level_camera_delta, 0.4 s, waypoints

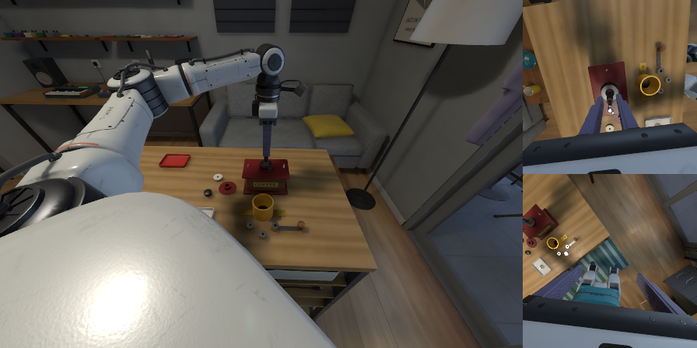R 247 73 92, 0 100 0, 68 0 -73, 128. L 18 335 500, -1 100 0, -2 0 -100, 30. Base. Head 47 42. Camera 508, 0 67 74, 100 0 0

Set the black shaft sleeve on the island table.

R500500500 L501519500500500500500 B500500500
